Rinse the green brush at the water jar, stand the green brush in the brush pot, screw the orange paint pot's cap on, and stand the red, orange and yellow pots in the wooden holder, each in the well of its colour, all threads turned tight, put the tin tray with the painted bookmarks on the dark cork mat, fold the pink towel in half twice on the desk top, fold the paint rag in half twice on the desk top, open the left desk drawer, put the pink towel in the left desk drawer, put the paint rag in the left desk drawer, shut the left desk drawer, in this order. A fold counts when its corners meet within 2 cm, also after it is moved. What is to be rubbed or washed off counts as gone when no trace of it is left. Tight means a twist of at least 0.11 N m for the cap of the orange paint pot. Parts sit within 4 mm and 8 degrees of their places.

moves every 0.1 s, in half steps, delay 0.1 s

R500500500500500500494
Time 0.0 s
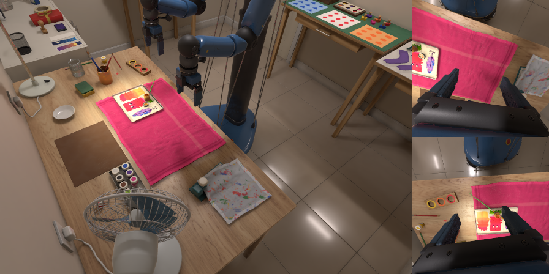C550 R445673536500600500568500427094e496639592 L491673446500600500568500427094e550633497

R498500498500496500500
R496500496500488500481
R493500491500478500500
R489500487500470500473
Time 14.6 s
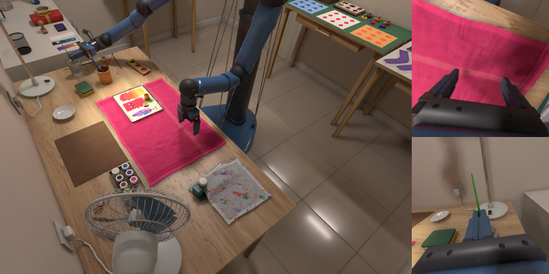C550 R326699550433507426426500567004e428645596 L491718446500600500568500427094e550678497

Re500498500
Re500500500
Re502500498
hold
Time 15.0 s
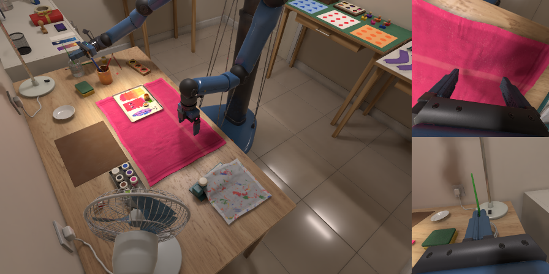C550 R326699550433507426426500567004e427645596 L491718446500600500568500427094e550678497

R500502498500502500500e508510499
R498506498502502498500e532542498
R498506500502506496500e554568498
R498506500504510494500
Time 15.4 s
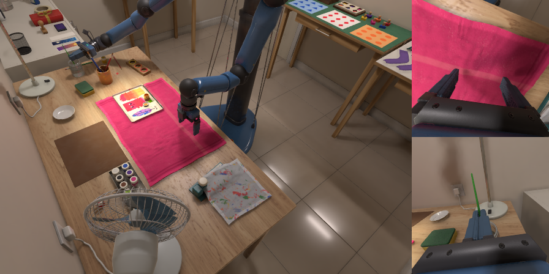C550 R325700550433508426426500567004e430649596 L491718446500600500568500427094e550678497

R498506498507512492500
R498508498506512494500
R498508500504510496500
R498506500504508496500
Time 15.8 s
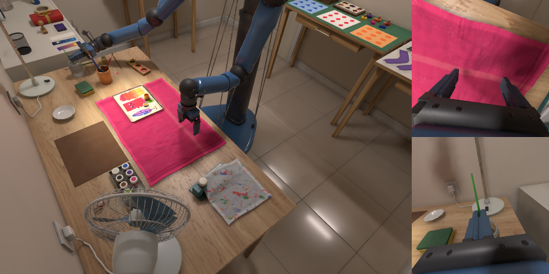C550 R325701549427514433432500573004e440660594 L491718446500600500568500427094e550678497

R498504502
R497500508500502498500
R495498512
R490500503
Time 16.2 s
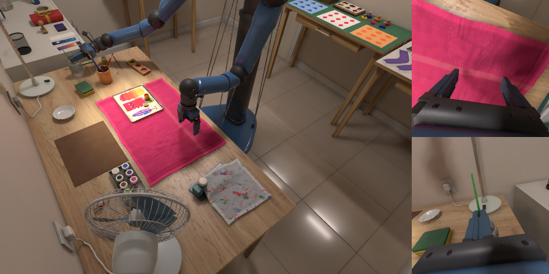C550 R324702550425517436435500576004e442661594 L491718446500600500568500427094e550678497

R484500493
R491498485
R503498480
R515500483
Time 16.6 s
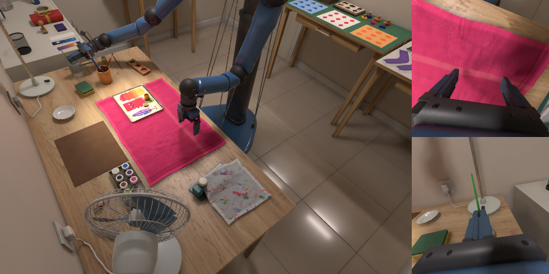C550 R322702549425517436435501576004e438657593 L491718446500600500568500427094e550678497

R523500492
R522498506
R517498515
R507498521
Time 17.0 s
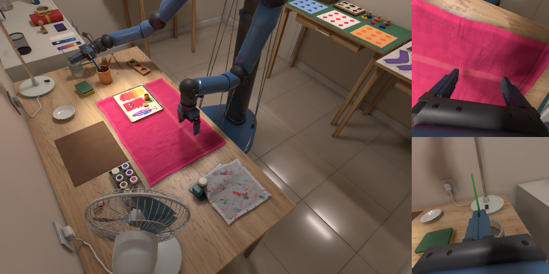C550 R326702547425517436435500576004e444663593 L491718446500600500568500427094e550678497

R496500522
R487498517
R479500509
R478500496
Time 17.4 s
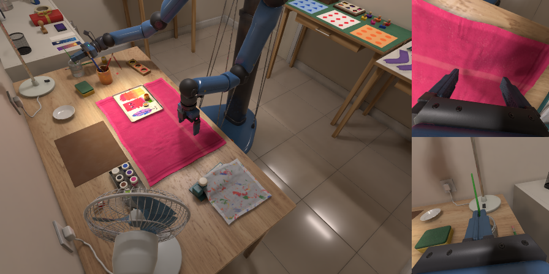C550 R325702552425517436435501576004e442661595 L491718446500600500568500427094e550678497

R483498487
R493500479
R504500478
R515500483
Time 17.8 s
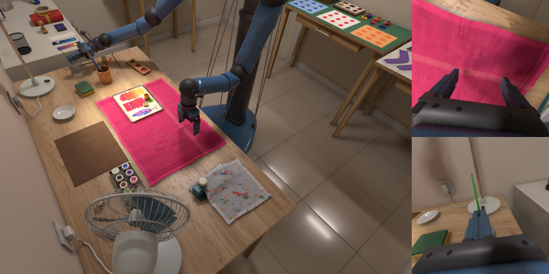C550 R322702549425517436435501576004e438658593 L491718446500600500568500427094e550678497

R523498492
R522498504
R517498515
R508498523
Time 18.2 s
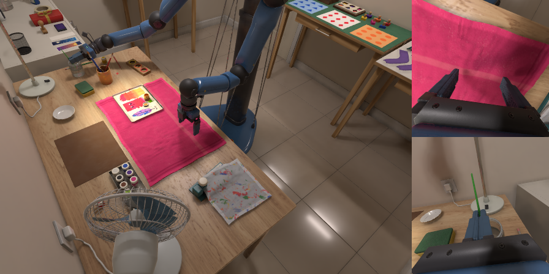C550 R326702547425517436435500576004e444663593 L491718446500600500568500427094e550678497

R496500522
R485498515
R479498507
R480500497
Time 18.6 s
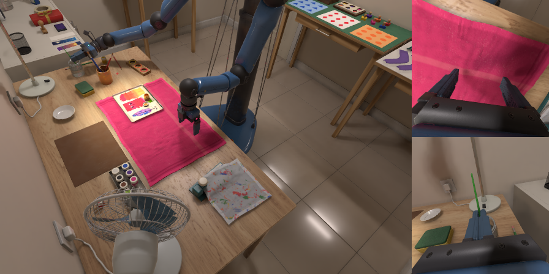C550 R325702552425517436435500576004e444663595 L491718446500600500568500427094e550678497

R483500487
R493500479
R504500478
R515500483
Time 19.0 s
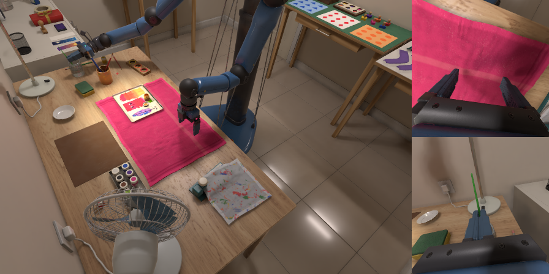C550 R322702549425517436435501576004e438657593 L491718446500600500568500427094e550678497

R521498493
R522498506
R517498513
R509498521
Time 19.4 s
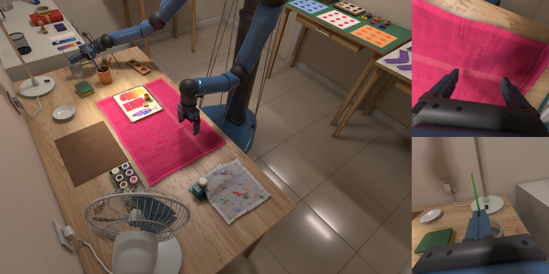C550 R326702547425517436435501576004e444663593 L491718446500600500568500427094e550678497

R499500520
R488500505
R485500491
R491500491
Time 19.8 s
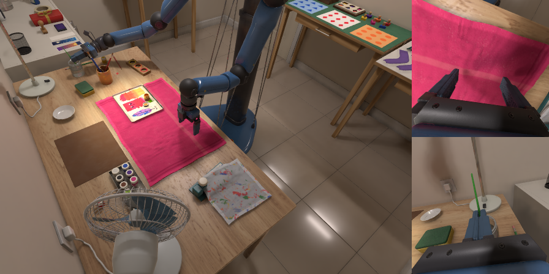C550 R326702551425517436435501576004e444663594 L491718446500600500568500427094e550678497

hold
hold
hold
hold
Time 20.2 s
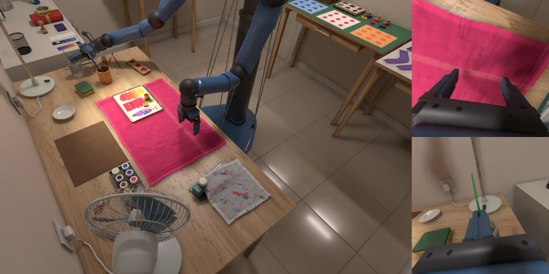C550 R324702549425517436435501576004e442661594 L491718446500600500568500427094e550678497

R500498506
R495498512
R490500505
R484500495
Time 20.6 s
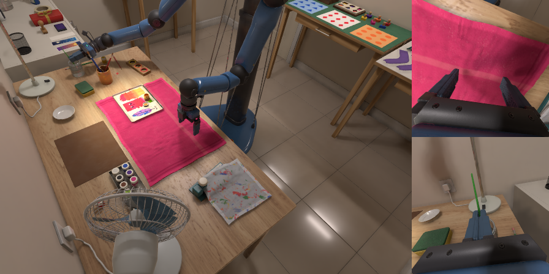C550 R324702551425517436435501576004e441661594 L491718446500600500568500427094e550678497

R491498485
R501498480
R513500483
R521500491
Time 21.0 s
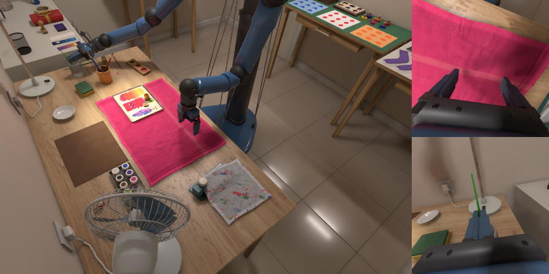C550 R322702548425517436435501576004e438658593 L491718446500600500568500427094e550678497

R522498504
R519498513
R509498521
R498500522
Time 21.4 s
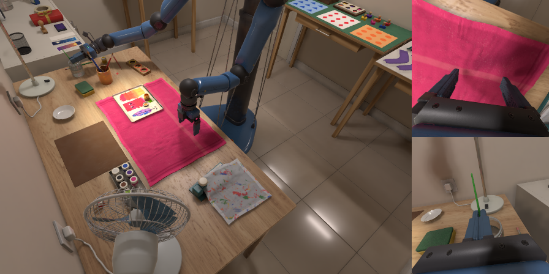C550 R327702548425517436435501576004e445664593 L491718446500600500568500427094e550678497

R487500517
R479500509
R478498498
R483498489
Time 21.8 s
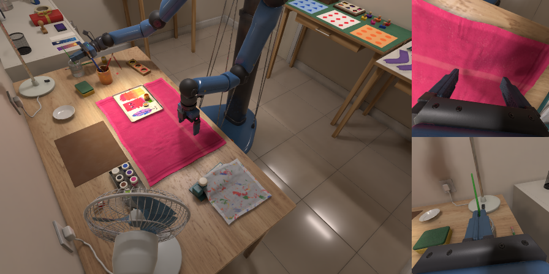C550 R324702552425517436435501576004e442661595 L491718446500600500568500427094e550678497

R493498479
R504498478
R513500483
R521500491
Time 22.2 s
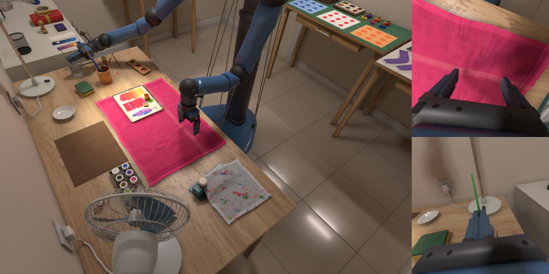C550 R322702548425517436435501576004e439658593 L491718446500600500568500427094e550678497

R522500504
R519498513
R509498521
R498500522
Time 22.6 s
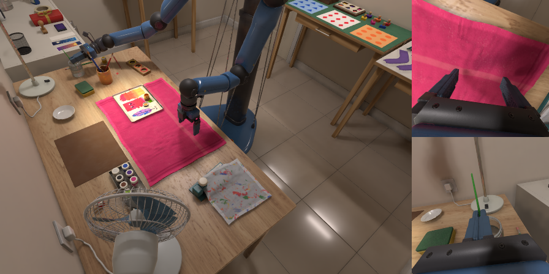C550 R327702548425517436435501576004e445664593 L491718446500600500568500427094e550678497

R487500515
R479500509
R478498498
R483498489
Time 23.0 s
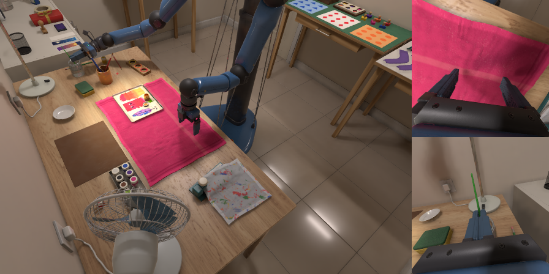C550 R324702552425517436435501576004e442661595 L491718446500600500568500427094e550678497

R491500479
R502500478
R513500483
R523498492
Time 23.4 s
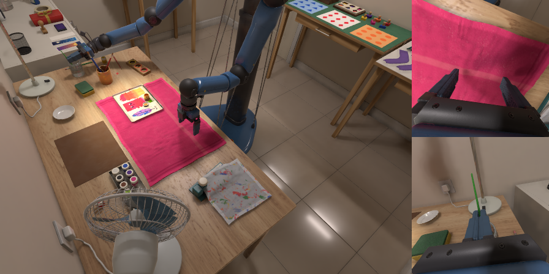C550 R322702548425517436435501576004e438657593 L491718446500600500568500427094e550678497

R524498504
R519498513
R509498521
R498500522
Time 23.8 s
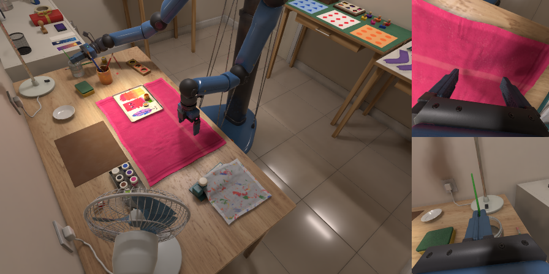C550 R327702548425517436435500576004e445664593 L491718446500600500568500427094e550678497

R487500515
R479500509
R478498498
R481498489
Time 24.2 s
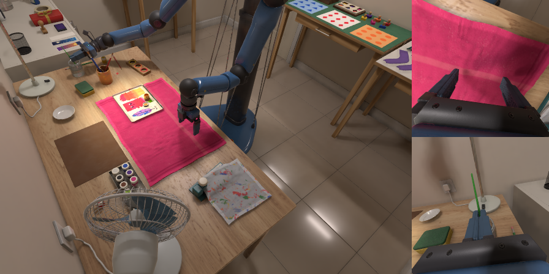C550 R325702552425517436435501576004e442661595 L491718446500600500568500427094e550678497

R491500479
R504500478
R515500483
R521498491
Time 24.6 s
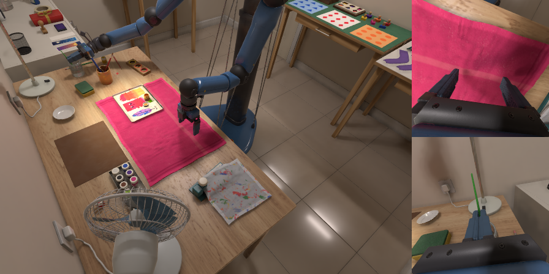C550 R322702548425517436435501576004e438658593 L491718446500600500568500427094e550678497

R522498504
R517498511
R501500512
R485500509
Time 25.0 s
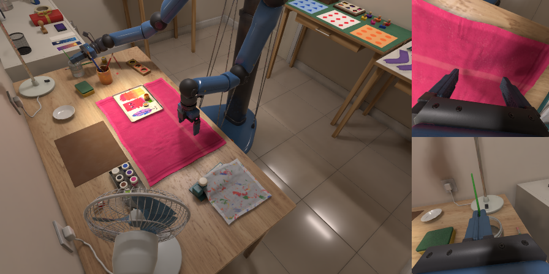C550 R327702548425517436435501576004e445664593 L491718446500600500568500427094e550678497

R486500505
hold
hold
R502498500
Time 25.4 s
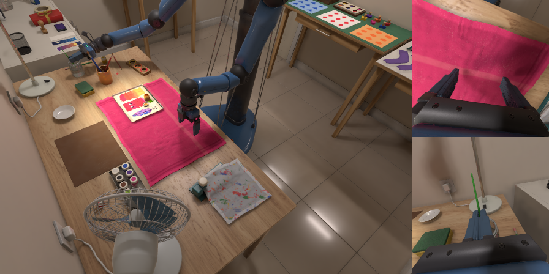C550 R324703549425517436435501576004e442661594 L491718446500600500568500427094e550678497

R502496500
R500488500
R498478498
R498466498
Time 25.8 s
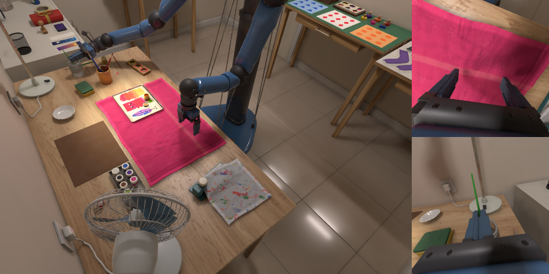C550 R325701549425517436435501576004e443662594 L491718446500600500568500427094e550678497

R496454498
R496450498
R498452496
R498456496
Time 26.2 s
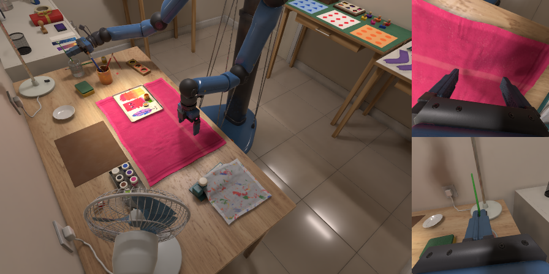C550 R324691549425517436435501576004e446665594 L491718446500600500568500427094e550678497

R496460498
R498470498
R498480500
R500490500
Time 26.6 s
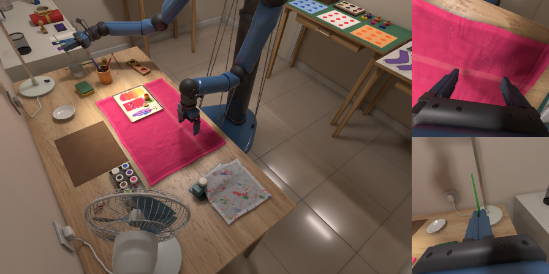C550 R323684548425517436435500576004e446665593 L491718446500600500568500427094e550678497

hold
hold
hold
R506492504511496511500
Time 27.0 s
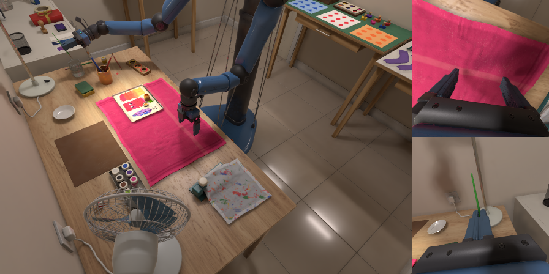C550 R323683548425517436435500576004e446665593 L491718446500600500568500427094e550678497

R512482507522490524500
R513480509524488528500
R514480507524488528500
R514480507524488526500
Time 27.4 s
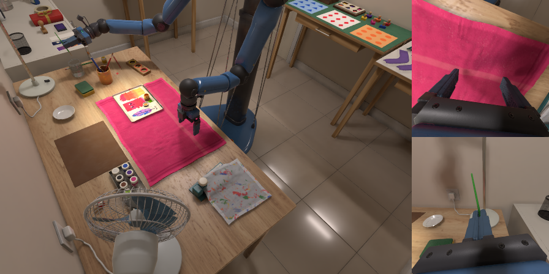C550 R325680550427515433432478570004e448666595 L491718446500600500568500427094e550678497

R514482507524488526500
R516482507522490528500
R516484505522490528500
R516486505524488528500
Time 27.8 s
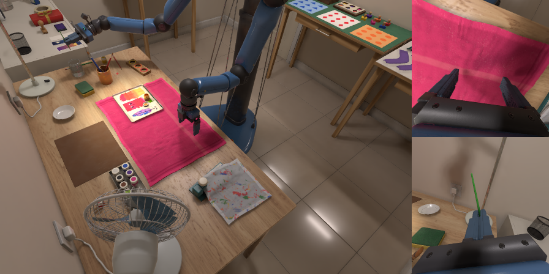C550 R328676551429513430433455559004e449667596 L491718446500600500568500427094e550678497

R516486505524488528500
R516490505524490528500
R516492505524490528500
R516492503522488526500
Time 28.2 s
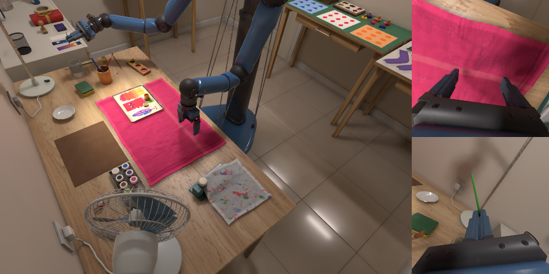C550 R332673552433512427441432543004e451669597 L491718446500600500568500427094e550678497

R518494501522488526500
R520494501522488528500
R520496501522488530500
R520494499522488530500
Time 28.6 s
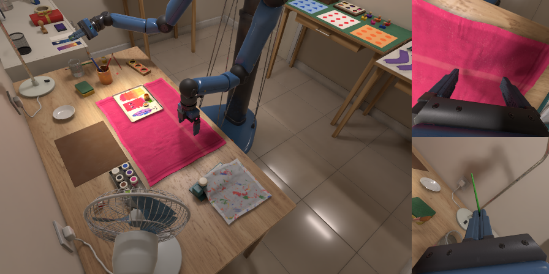C550 R336672552437512423454415525004e452670598 L491718446500600500568500427094e550678497

R522494500522488528500
R524496498520488528500
R524498496520488529500
R524496496520488529500
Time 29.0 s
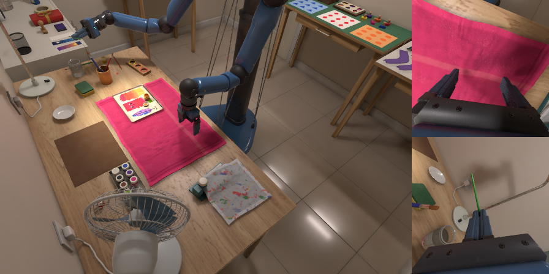C550 R340671552442511420473404506004e454671599 L491718446500600500568500427094e550678497

R524496496520486529500
R525496494520486529500
R525498494518488529500
R525498494518488529500
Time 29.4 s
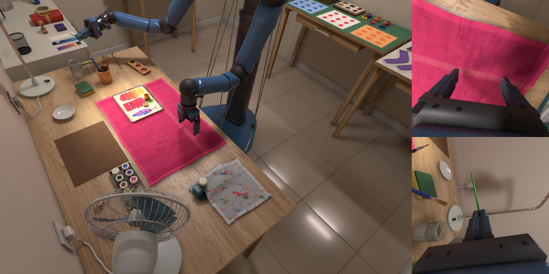C550 R346671551447511416496401489004e456672600 L491718446500600500568500427094e550678497

R525498494518486529500
R523498494518486529500
R523498494516486531500
R521498491516486531500
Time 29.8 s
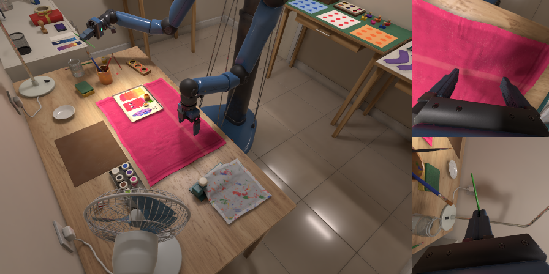C550 R351670550453512413520405476004e458673600 L491718446500600500568500427094e550678497

R521500491516486531500
R521502491516484531500
R521504493516484529500
R521504491514486529500
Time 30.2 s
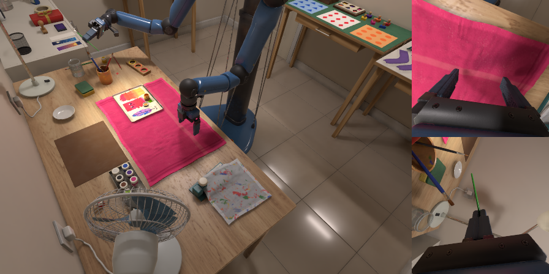C550 R356671548460512409545417469004e458673600 L491718446500600500568500427094e550678497

R521506489514484531500
R523508490514484531500
R523510490512484531500
R523512490512482531500
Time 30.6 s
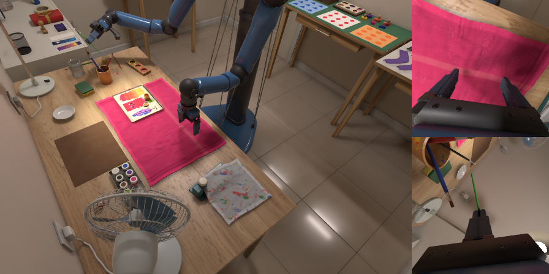C550 R360672546468514406567434467004e458673600 L491718446500600500568500427094e550678497

R521512489512482531500
R519512491510482533500
R519512491510482533500
R517514491510482531500
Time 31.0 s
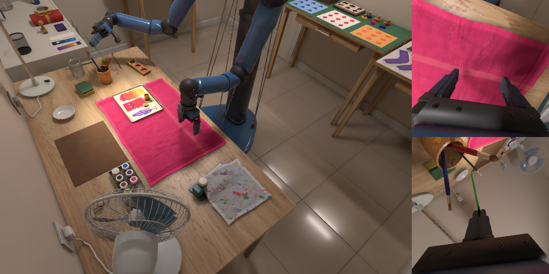C550 R365675544477516404585455473004e458673599 L491718446500600500568500427094e550678497

R515514491508480531500
R513514493506480532500
R510514495504480530500
R508514497504482528500
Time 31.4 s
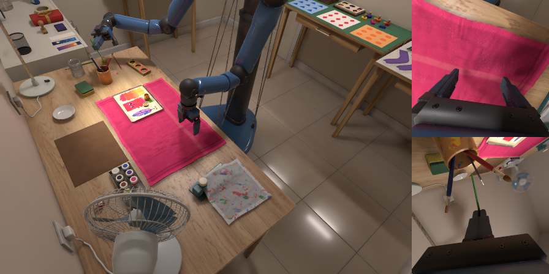C550 R369679541489517402597482486004e454671599 L491718446500600500568500427094e550678497

R506512498502484524500
R504510498501488518500
R502506500501492512500
R502502500502496506500
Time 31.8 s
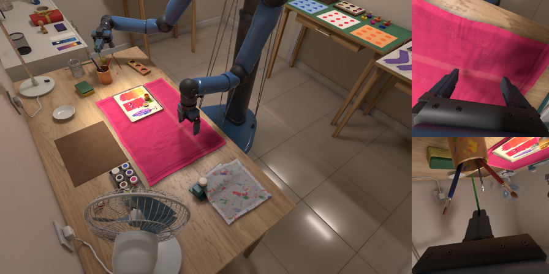C550 R370681541496517402600497496004e452669599 L491718446500600500568500427094e550678497

hold
hold
R500512500
R500526500
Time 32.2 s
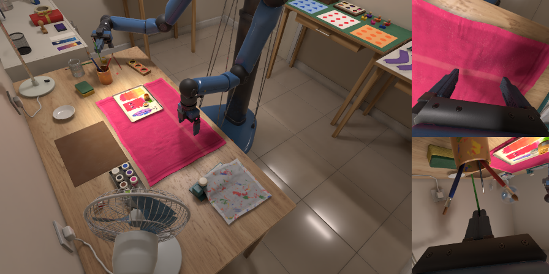C550 R370681541498518402600500498004e451669599 L491718446500600500568500427094e550678497

R500538500
R500548500
R500552500
R500552500
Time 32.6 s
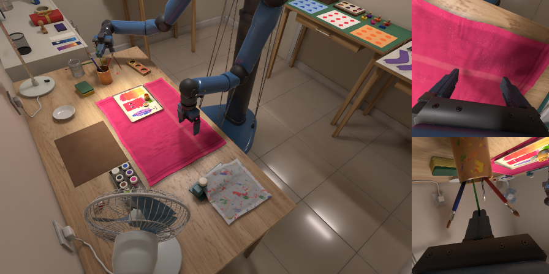C550 R370691541498517402600500498004e450668599 L491718446500600500568500427094e550678497

R500546500
R500540500
R500530500
R500520500500500500510
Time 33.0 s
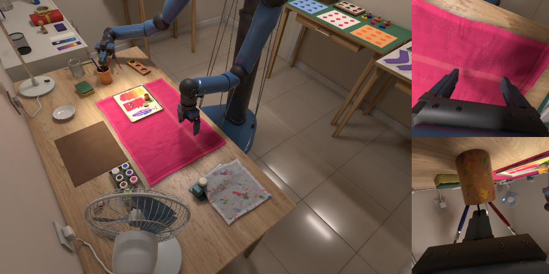C550 R370700541498517402600500498004e447666599 L491718446500600500568500427094e550678497

R500510500500500500509
hold
hold
hold
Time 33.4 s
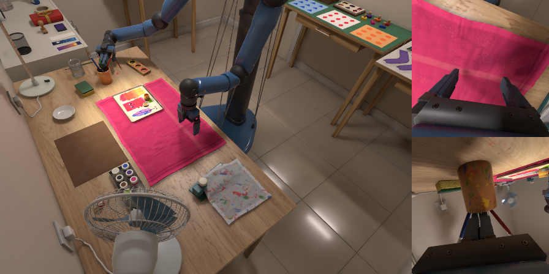C550 R370703541498517402600500498014e446665599 L491718446500600500568500427094e550678497

hold
hold
hold
R500494504 L483494513500492500496
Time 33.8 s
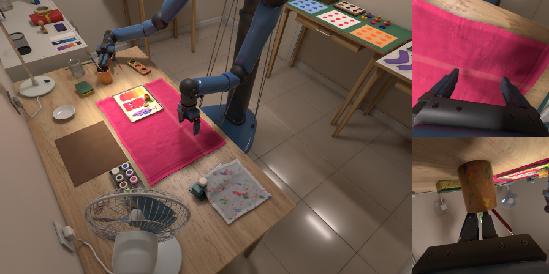C550 R370703541498517402600500498013e446665599 L491718446500600500568500427094e550678497

R499488510 L462490525500484500489
R501482518 L441486540500478500500
R500478522 L426484551500470500482
R500474522 L422486557500468500500
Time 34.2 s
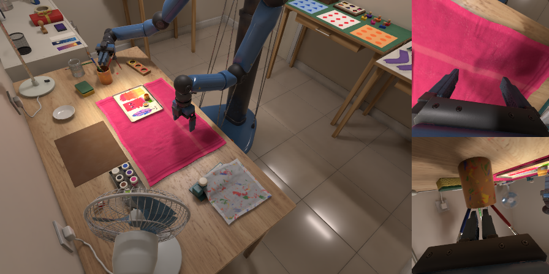C550 R370701543498518402600500498013e447666600 L483716451500600500576500435094e546676497

R502470522500498500500 L420488558500468500487
R505470520500498502500 L420490558500468500500
R505470518498498504503 L421494561500468502494
R507468519498494506500 L423498561500468502500
